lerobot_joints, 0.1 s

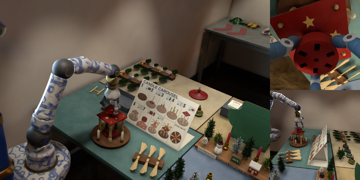R joints 3 20 -2 95 0 64 49, 520 -42 940, 2 -2 -100, 59 -81 2, 54, tips 0 -33 145, 31 18 145, -31 19 145. Torso joints 432. Base. Camera -565 -992 1937, 69 51 -51, 63 -77 9
{"j1.pos": 3.4, "j2.pos": 20.2, "j3.pos": -1.7, "j4.pos": 95.1, "j5.pos": -0.2, "j6.pos": 63.6, "j7.pos": 49.1, "grip.pos": 38, "thumb_x.pos": 0.0, "thumb_y.pos": -33.2, "thumb_z.pos": 145.2, "index_x.pos": 30.7, "index_y.pos": 18.3, "index_z.pos": 145.3, "middle_x.pos": -31.0, "middle_y.pos": 18.9, "middle_z.pos": 145.5, "t1.pos": 431.8, "forward.pos": 0.0, "left.pos": 0.0, "turn_left.pos": 0.0}

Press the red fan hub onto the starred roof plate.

{"j1.pos": 3.4, "j2.pos": 21.4, "j3.pos": -1.7, "j4.pos": 95.9, "j5.pos": -0.1, "j6.pos": 62.1, "j7.pos": 49.1, "grip.pos": 28, "thumb_x.pos": 0.0, "thumb_y.pos": 3.8, "thumb_z.pos": 126.2, "index_x.pos": -13.6, "index_y.pos": -8.1, "index_z.pos": 113.8, "middle_x.pos": 14.2, "middle_y.pos": -8.0, "middle_z.pos": 114.6, "t1.pos": 430.6, "forward.pos": 0.1, "left.pos": 0.1, "turn_left.pos": 0.0}
